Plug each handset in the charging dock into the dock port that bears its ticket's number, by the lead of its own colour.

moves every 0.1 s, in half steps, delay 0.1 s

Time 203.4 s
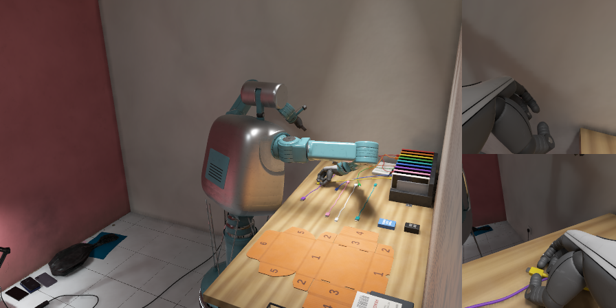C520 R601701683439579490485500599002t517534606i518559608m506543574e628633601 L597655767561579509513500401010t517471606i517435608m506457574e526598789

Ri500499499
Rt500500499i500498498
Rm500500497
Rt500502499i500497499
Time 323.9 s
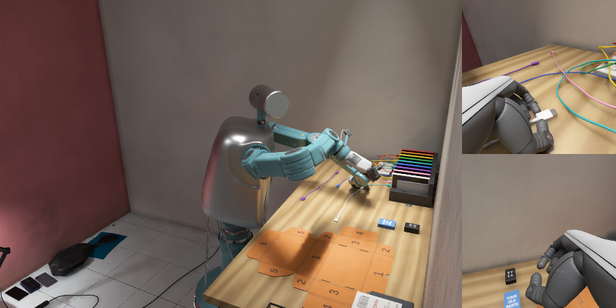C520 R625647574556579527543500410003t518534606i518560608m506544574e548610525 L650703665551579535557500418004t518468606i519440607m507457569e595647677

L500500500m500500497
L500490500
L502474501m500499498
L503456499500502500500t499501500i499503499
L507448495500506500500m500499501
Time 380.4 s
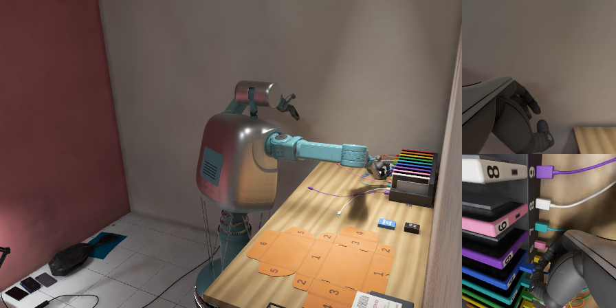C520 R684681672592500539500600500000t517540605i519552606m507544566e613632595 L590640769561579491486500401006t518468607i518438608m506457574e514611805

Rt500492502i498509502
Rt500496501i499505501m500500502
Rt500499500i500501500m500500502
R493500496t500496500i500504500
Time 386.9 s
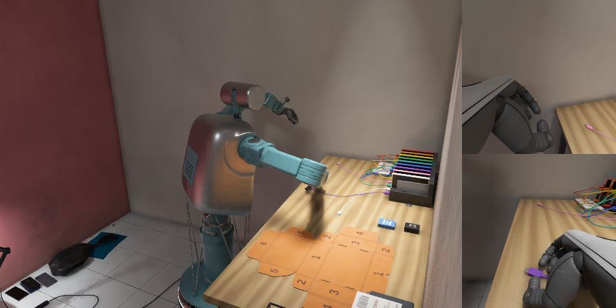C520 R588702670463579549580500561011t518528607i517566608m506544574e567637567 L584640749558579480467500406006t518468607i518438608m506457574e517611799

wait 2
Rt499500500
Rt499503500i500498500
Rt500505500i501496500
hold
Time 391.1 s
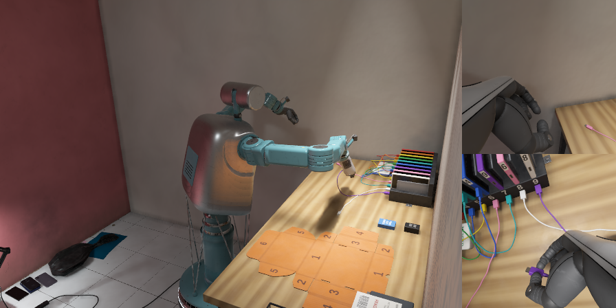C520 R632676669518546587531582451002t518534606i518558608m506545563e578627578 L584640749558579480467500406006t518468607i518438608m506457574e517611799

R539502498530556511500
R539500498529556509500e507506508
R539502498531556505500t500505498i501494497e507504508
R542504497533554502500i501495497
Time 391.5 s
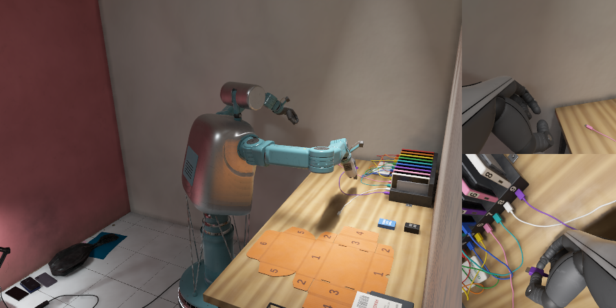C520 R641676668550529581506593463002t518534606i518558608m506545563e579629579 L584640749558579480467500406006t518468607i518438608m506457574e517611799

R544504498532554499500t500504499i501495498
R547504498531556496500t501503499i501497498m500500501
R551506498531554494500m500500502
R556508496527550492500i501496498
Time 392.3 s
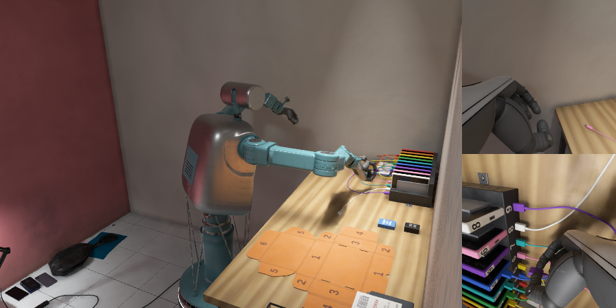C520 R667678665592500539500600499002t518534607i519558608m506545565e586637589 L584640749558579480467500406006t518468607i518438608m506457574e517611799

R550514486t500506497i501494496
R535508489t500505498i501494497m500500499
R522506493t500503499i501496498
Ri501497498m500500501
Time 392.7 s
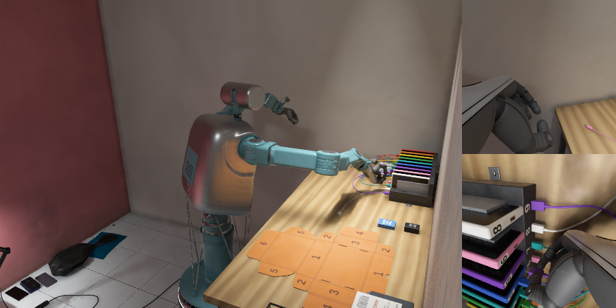C520 R676680662592500538500600500002t518534607i518558608m506545564e588638594 L584640749558579480467500406006t518468607i518438608m506457574e517611799

R503502499
Rm500500502
hold
R501500498
R506500497500498504500
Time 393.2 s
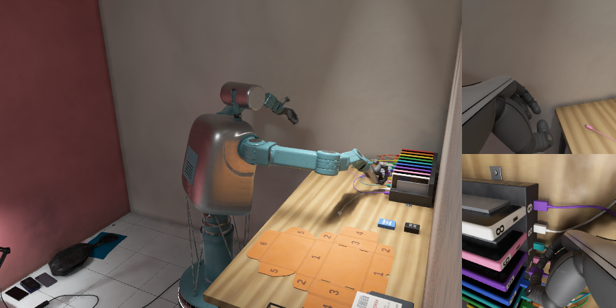C520 R677681662592500538500600500002t518534607i519558608m506545565e588638594 L584640749558579480467500406006t518468607i518438608m506457574e517611799

R513500493501496507500
R512498495
R508500498
R505500498
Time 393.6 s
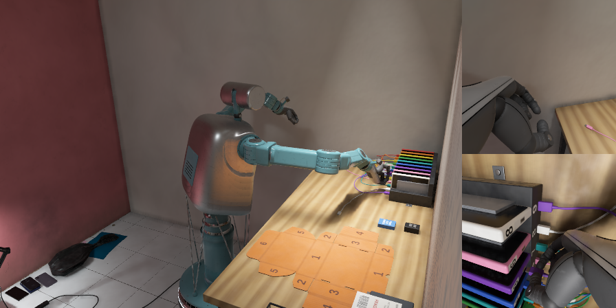C520 R679681661592503540497600500002t518534607i519558608m506545565e588637595 L584640749558579480467500406006t518468607i518438608m506457574e517611799

R504500497
R504500497
R506500497
hold
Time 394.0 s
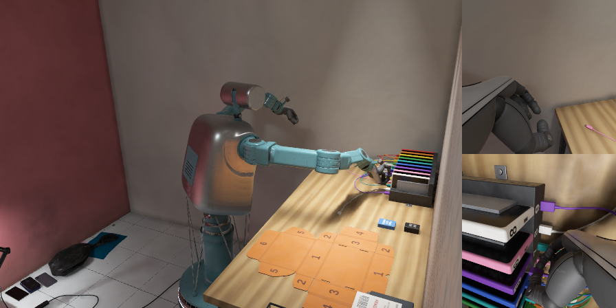C520 R680681661592503540497600500002t518534607i519558607m506545565e589637595 L584640749558579480467500406006t518468607i518438608m506457574e517611799

Ri500496498
Rt501504498i500495498m500500499
Rt501505498
Ri501494498m500500498
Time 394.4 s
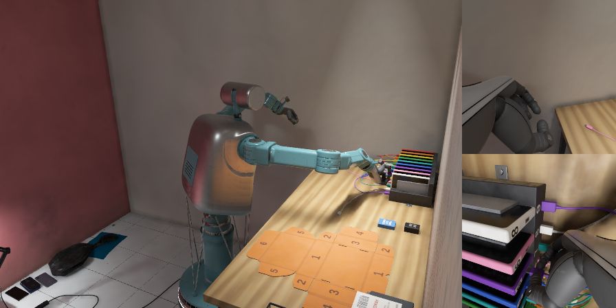C520 R680681661592503540497600500002t518534606i518558607m506545565e589637595 L584640749558579480467500406006t518468607i518438608m506457574e517611799

Rt502510496i502490495m501500500
R501502498t503519490i504483489m500500501
Rt504527482i506476481m500500501
Rt504527481m500500499
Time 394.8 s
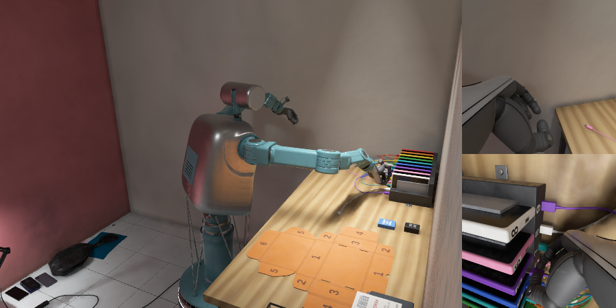C520 R680681661592503540497600500002t518534607i518557608m507545564e589637595 L584640749558579480467500406006t518468607i518438608m506457574e517611799

R504502497503500504500
R505504496506500510500
R506502494504500509500
R506504494498500499500
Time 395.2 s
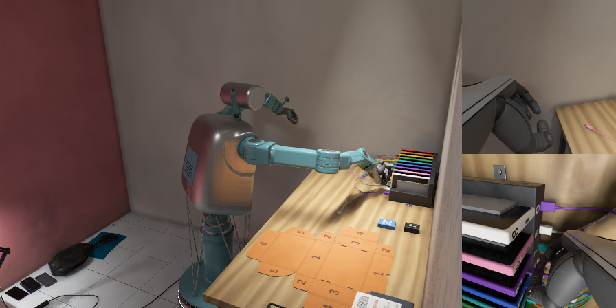C520 R680681661591505540494600502001t518535607i518558608m507545564e589637595 L584640749558579480467500406006t518468607i518438608m506457574e517611799

R506506494494500490500
hold
R506502494501502503500
R506498494510502519500
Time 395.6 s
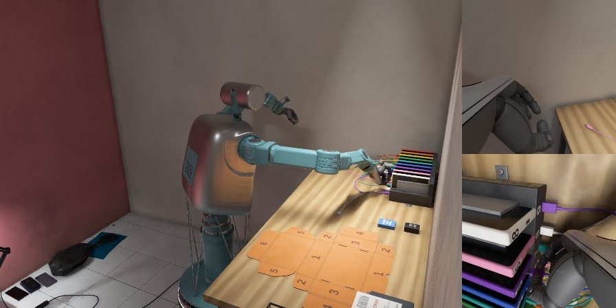C520 R680681660591503541497600500001t517535607i518558608m507545563e589637595 L584640749558579480467500406006t518468607i518438608m506457574e517611799

R507496495515500526500
R507498495511500517500e503484506
R507502495499500502500
R508506493490502485500
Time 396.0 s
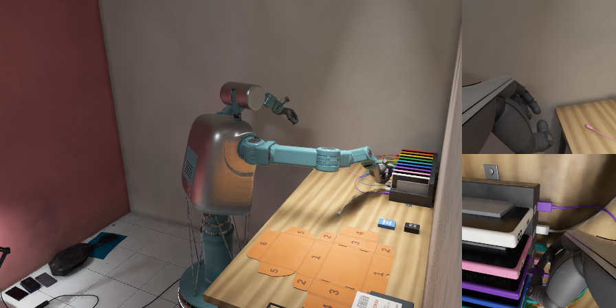C520 R680681660590511541484598508001t517535607i518558608m507545563e589634596 L584640749558579480467500406006t518468607i518438608m506457574e517611799

R508506493490502481500
R506504492498500492500
R506502492503500504500
R507500495
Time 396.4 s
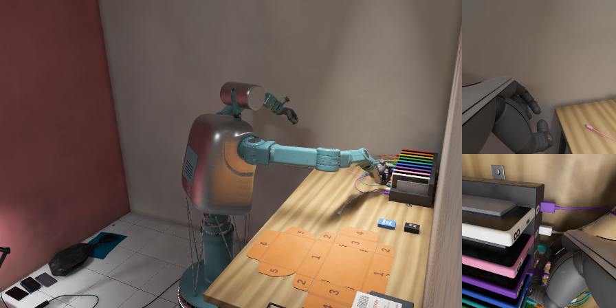C520 R681681660591506541492600503001t517535607i518558608m507545563e589635595 L584640749558579480467500406006t518468607i518438608m506457574e517611799

hold
hold
hold
R506502494498500499500
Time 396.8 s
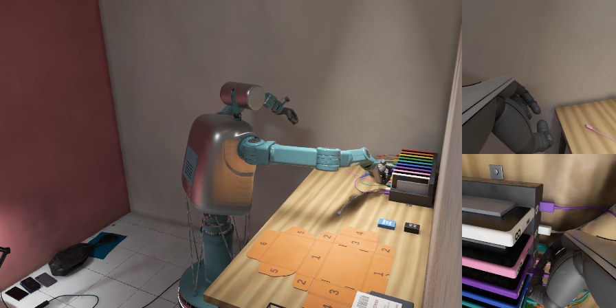C520 R681681660591507541490599504001t517535607i518558608m507545563e589635595 L584640749558579480467500406006t518468607i518438608m506457574e517611799

R506504494495500493500
R508504493493500487500
R508504493494502490500
R508502493499502497500
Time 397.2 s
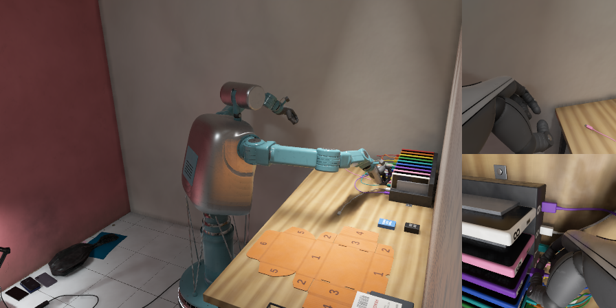C520 R681681660591503541496600501001t517535607i518558608m507545563e589636595 L584640749558579480467500406006t518468607i518438608m506457574e517611799

R508500493507502513500
R508496493515500526500
R508498493511500522500
R508502493503500506500
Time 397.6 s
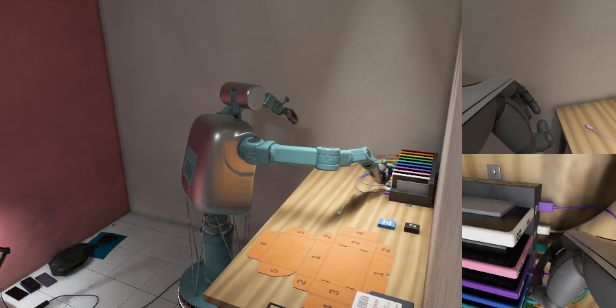C520 R681681660591511541485599507001t517535607i518558608m507545563e589634596 L584640749558579480467500406006t518468607i518438608m506457574e517611799

R509506491494502490500
R509506491488502480500
R509504491493500487500e503496504
R509502491502500501500t506527481m500501499e501490503
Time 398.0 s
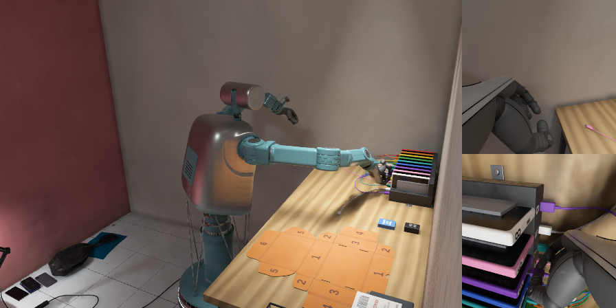C520 R681681660591506541493600503001t517535607i518558608m507545563e589634596 L584640749558579480467500406006t518468607i518438608m506457574e517611799

hold
R511502492501502503500
hold
R509502491
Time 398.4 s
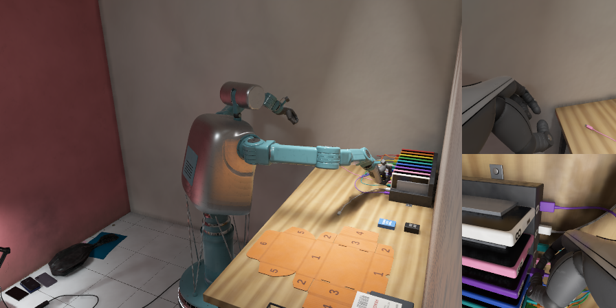C520 R681681660591507541490599504002t517535607i518558608m507546563e589633596 L584640749558579480467500406006t518468607i518438608m506457574e517611799

hold
R509502491501500503500
hold
R509504491497502496500
R509506491494502490500
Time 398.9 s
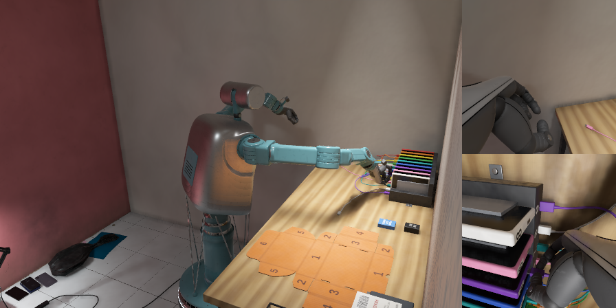C520 R681681660591508541489599505002t517535607i518558608m507546563e589633596 L584640749558579480467500406006t518468607i518438608m506457574e517611799

R510504490496500491500
R510504490498500499500
R510502490508502515500
R510498490515502528500
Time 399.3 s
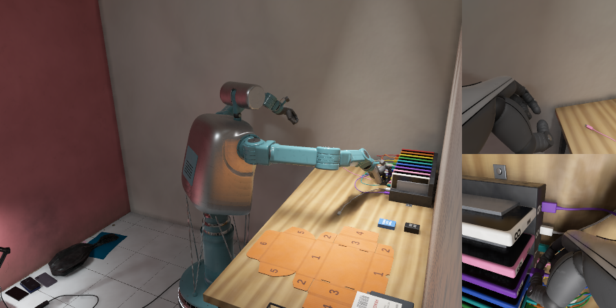C520 R681681660591505541494600502002t517535607i518558608m507546563e589634596 L584640749558579480467500406006t518468607i518438608m506457574e517611799

R510500490511502522500
R510504490503502506500
R512506490492502489500
R512508490488500480500
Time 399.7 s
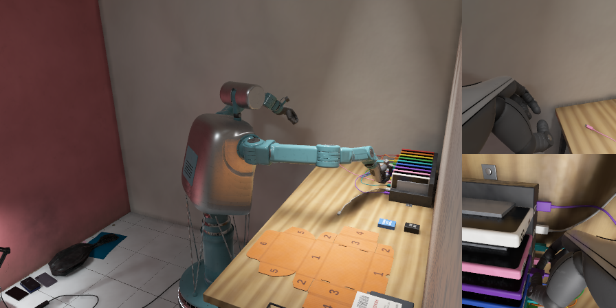C520 R681681660590513541482598508002t517535607i518558608m507546563e589632597 L584640749558579480467500406006t518468607i518438608m506457574e517611799

R510506490493500487500
R509504491502500501500
hold
R506504492501502503500
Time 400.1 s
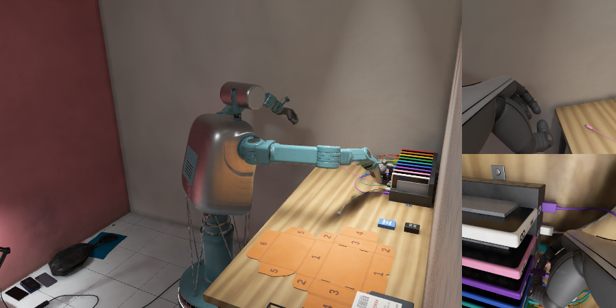C520 R681681660591508541488599505001t517535607i518558608m507546563e589633596 L584640749558579480467500406006t518468607i518438608m506457574e517611799

hold
Rt508527481
hold
R504504497494500490500
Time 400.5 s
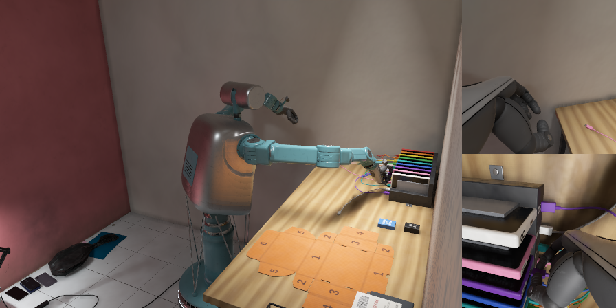C520 R681681660591509541488599506001t517535607i518558608m507546563e589632596 L584640749558579480467500406006t518468607i518438608m506457574e517611799

R500504500489500483500t506521487i505480486e500502500
R500504500491500486500t501508496i501493496
Rt498500499i500501500
Rt497499500i500502500
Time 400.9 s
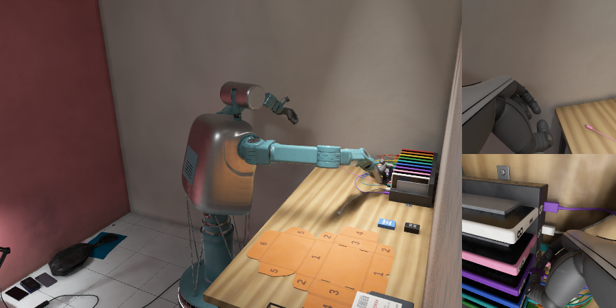C520 R681681660591503540496600500002t520534607i518557608m507546563e589633596 L584640749558579480467500406006t518468607i518438608m506457574e517611799

Rt498498500i500503500
Rt500497500i500503500
Rt500497500i500503500
Rm500500501
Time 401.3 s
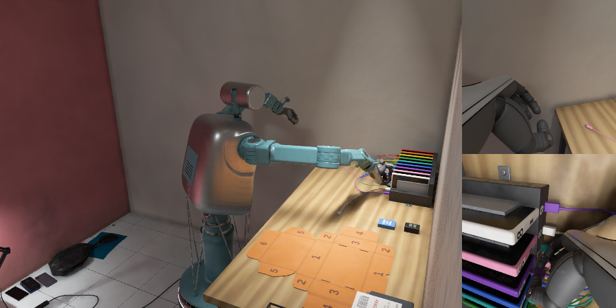C520 R681681660591503540497600500005t517533607i518560608m507546563e589633596 L584640749558579480467500406006t518468607i518438608m506457574e517611799

R499502502t501500500m500499505
R494500508499502497500m500498507
R488498514499504493500m500498507
R483498516m500499507
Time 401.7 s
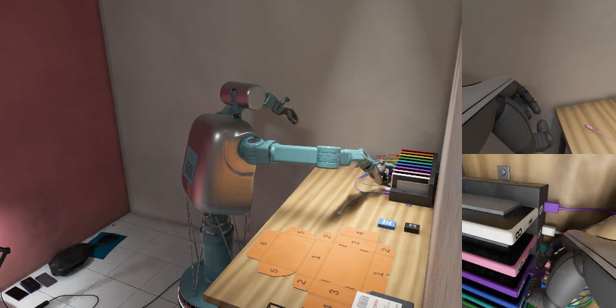C520 R681681661592502540497600500007t517531607i518562608m507544567e589633596 L584640749558579480467500406006t518468607i518438608m506457574e517611799

R482498513
hold
R496500503
hold
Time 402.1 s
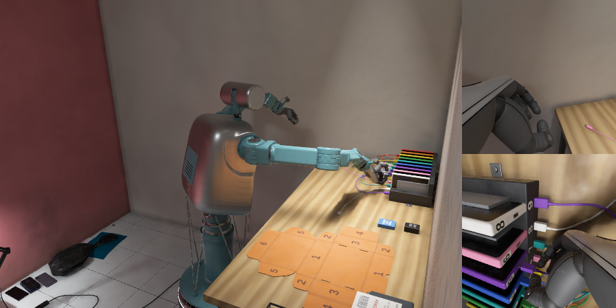C520 R678681663592500539500600500006t518531607i518562608m507543573e589634596 L584640749558579480467500406006t518468607i518438608m506457574e517611799

Rt500505500i500494500m499500501
hold
hold
Ri501494500
Rt500501500i501494499
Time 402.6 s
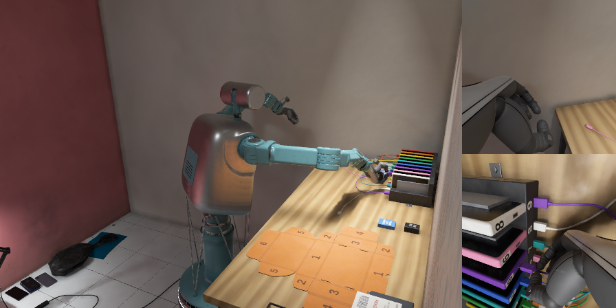C520 R678681663592500539500600500000t518536607i518557609m506543574e589634596 L584640749558579480467500406006t518468607i518438608m506457574e517611799

Rt500501500i501494499
Rt500502500i501494499
Rt500503500i501495499
Rt500504500i501495498
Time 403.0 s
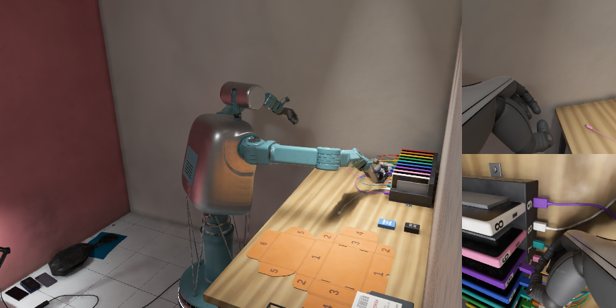C520 R678681663592500539500600500000t518537607i519552608m506543574e589634596 L584640749558579480467500406006t518468607i518438608m506457574e517611799

Rt500505499
Rt500501499i500498498
Rt502511493i502489492m500500498
Rt503520486i504481484m501500497
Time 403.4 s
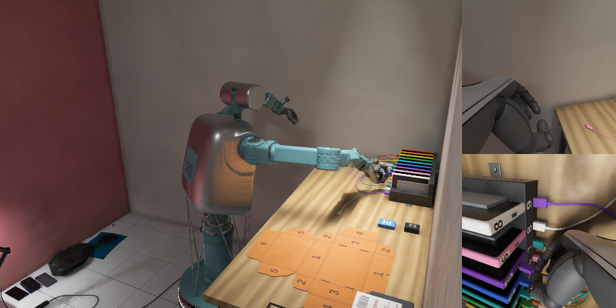C520 R678681663592500539500600500000t517538607i520551609m506543574e589634596 L584640749558579480467500406006t518468607i518438608m506457574e517611799

Rt505526479i506476477
R502500496501500503500t504523483i505479482m500500497
R505502496503500506500m500500497
R507502495504500509500t503519487i504482486m500500497
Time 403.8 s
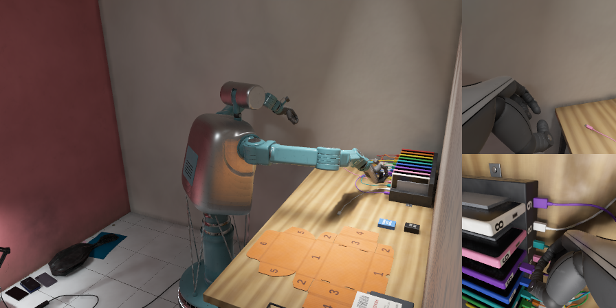C520 R678681663592501539499600500000t518540605i520549607m507543571e589634596 L584640749558579480467500406006t518468607i518438608m506457574e517611799

R508500493506500510500t502516490i503485489m500500497
R512500490508500511500t503518488i504483487m500500497
R515502490506500510500t503521486i504481485m500500497
R516502486502502508500t503523483i505479482m500500497e503488506
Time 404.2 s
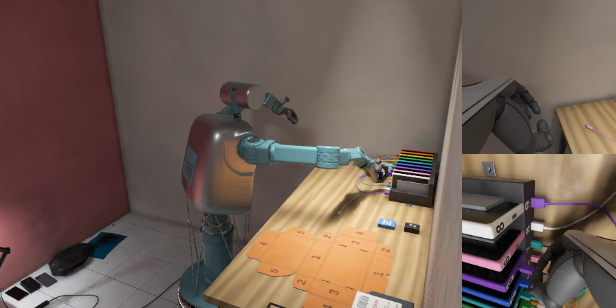C520 R678681663592506540491599506000t518540606i520549607m507543567e589633596 L584640749558579480467500406006t518468607i518438608m506457574e516611799

R517502484t504525481i506478480m500500497e503490506
R519502485m500501498
R516502488m500501498
hold
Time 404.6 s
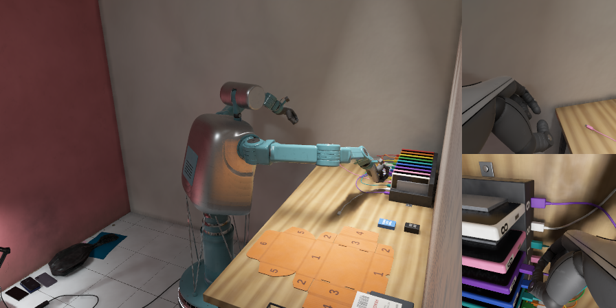C520 R679681663592508539488599506000t518540605i520549606m507544564e589631597 L584640749558579480467500406006t518468607i518438608m506457574e517611799

Rm500501499
hold
R508502489495500493500
R500502496490500481500
R497500501489502478500t504522483i505480483m500500501
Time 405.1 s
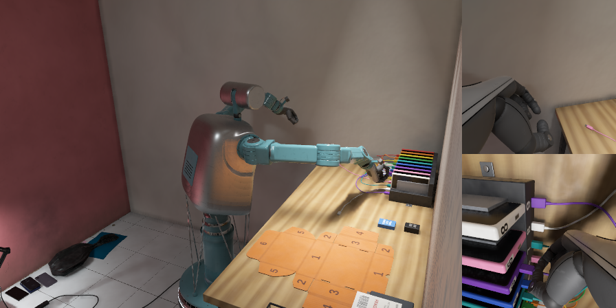C520 R679681663592507539490599505000t518540606i520549607m507545562e589632597 L584640749558579480467500406006t518468607i518438608m506457574e517611799

Rt501512492i502491492m500501503
Rt500499499i499505499m500500507
Rt500494501i499510501m500499507
Rt500493501i499510501m500499506
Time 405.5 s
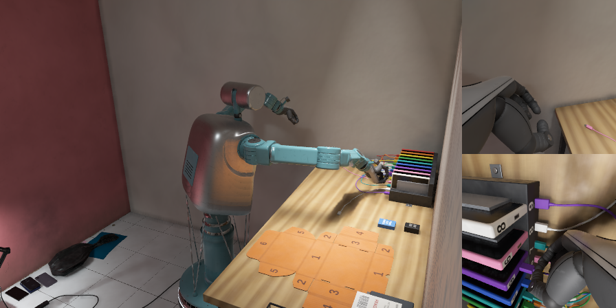C520 R678681663593500538500600500000t518540606i519551607m507545565e589634596 L584640749558579480467500406006t518468607i518438608m506457574e517611799

Rt500493502i499509502
Rt500497501i499504501m500500502
Rt499500500i499500500m500499503
R488498496t500495501i499504500
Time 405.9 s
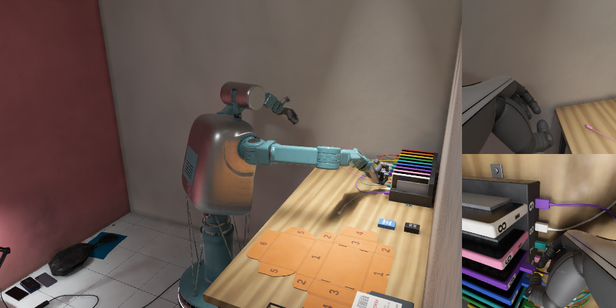C520 R678681663592500538500600500005t518533607i518562608m507544571e589634596 L584640749558579480467500406006t518468607i518438608m506457574e517611799

R470496489
R450488478t500495500
R435478473t500498499e467486442
R433460469497494501500e462474439
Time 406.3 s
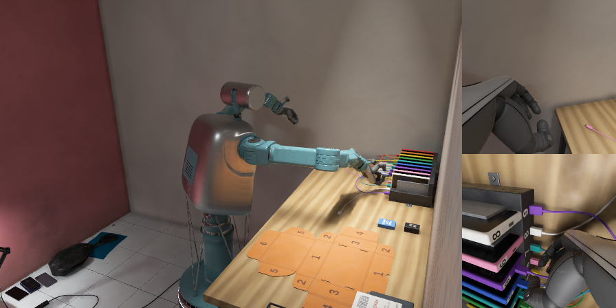C520 R672680660592500538500600500010t518529607i517565608m507543574e587634591 L584640749558579480467500406006t518468607i518438608m506457574e517611799

R438438472492486502500
R449432482485474508500
R462440500474460511500
R472454519469448511500
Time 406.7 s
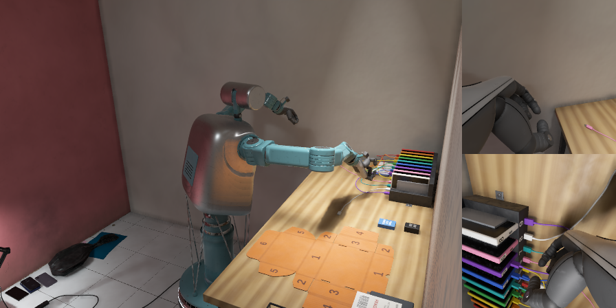C520 R659669655588505547498600494011t518528606i517566608m507543574e578627579 L584640749558579480467500406006t518468607i518438608m506457574e517611799

R479466532467444507500
R480474542466446505500
R484480548464446499500
R484486552465446497500
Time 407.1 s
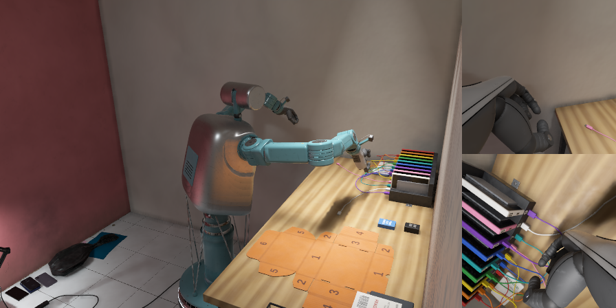C520 R653662661564524573499595470011t518528606i517566608m507543574e578621580 L584640749558579480467500406006t518468607i518438608m506457574e517611799

R486490556466446496500e527472548
R486490561466446491500
R487494563469448486500
R489500564470448484500
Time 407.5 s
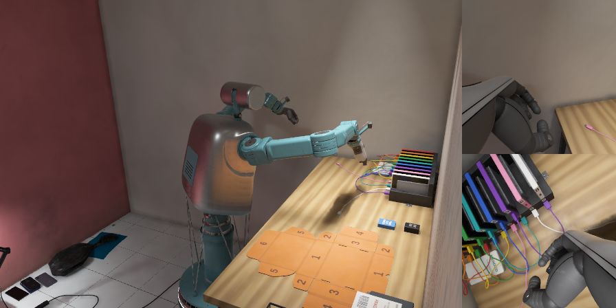C520 R649660674534542584519585450011t518528606i517566608m507543574e583615590 L584640749558579480467500406006t518468607i518438608m506457574e517611799

R490500565471448482500
R491502563473448479500
R491506563476448476500
R494510562479448475500
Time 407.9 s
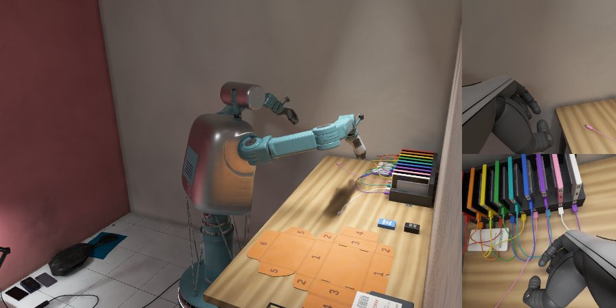C520 R645660687509557581549569446011t518528606i517566608m507543574e588613601 L584640749558579480467500406006t518468607i518438608m506457574e517611799

R497514562481448472500e511496544
R497518562485448469500
R498520560487450468500
R499524561489450469500
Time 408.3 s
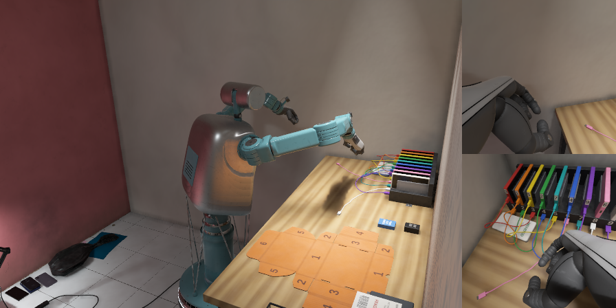C520 R643664700492569572579549463011t518528606i517566608m507543574e591613612 L584640749558579480467500406006t518468607i518438608m506457574e517611799

R503528563492450468500
R502536564495450468500
R504542565499452468500
R506546566503454470500
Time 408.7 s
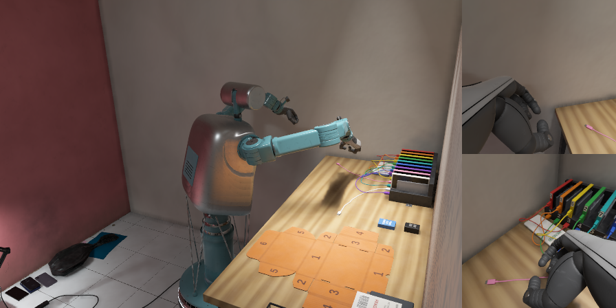C520 R643671715483577562597524498011t518528606i517566608m507543574e594620622 L584640749558579480467500406006t518468607i518438608m506457574e517611799

R507550567504458471500
R508552566504464475500
R507552560506470480500
R507554551505480487500
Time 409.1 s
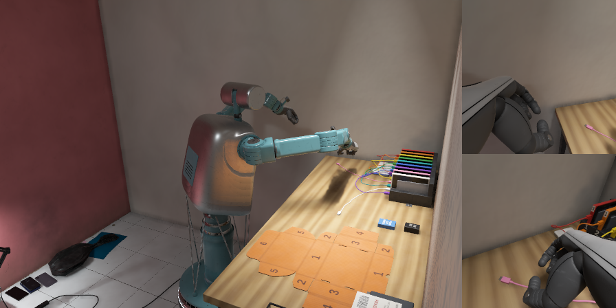C520 R644680727480579558597506524011t518528606i517566608m507543574e595629630 L584640749558579480467500406006t518468607i518438608m506457574e517611799

R506554540
R502542526
R501520512
hold
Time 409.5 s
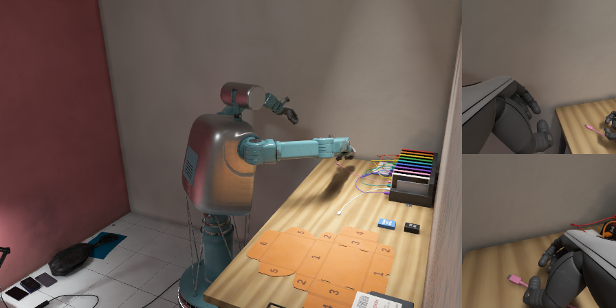C520 R645691736480579558594500533011t518528606i517566608m507543574e594639640 L584640749558579480467500406006t518468607i518438608m506457574e517611799

hold
hold
R493514517500504500500
R488528532500506500500
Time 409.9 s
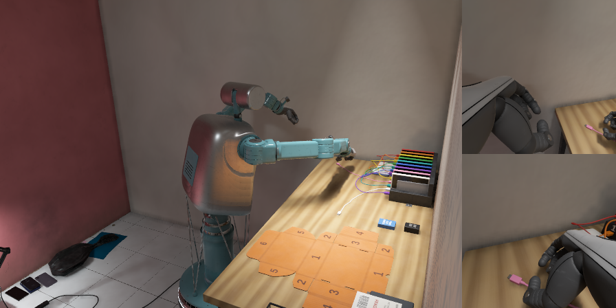C520 R645692737480579558595500532011t518528606i517566608m507543574e594639640 L584640749558579480467500406006t518468607i518438608m506457574e517611799

R485536537500508500500
R488534532500510500500e488506539
R490532524500508500500e489506533
R493526517
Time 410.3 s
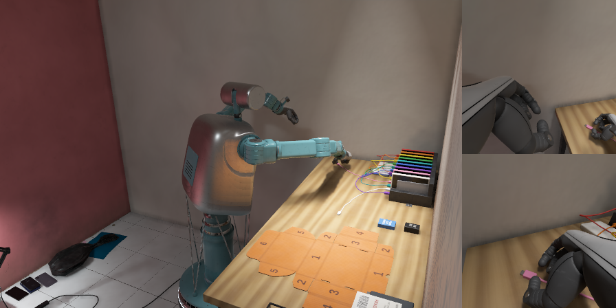C520 R642699744483579559596500527011t518528606i517566608m507543574e592641647 L584640749558579480467500406006t518468607i518438608m506457574e517611799

R495522509
R500512504
R499506502
hold
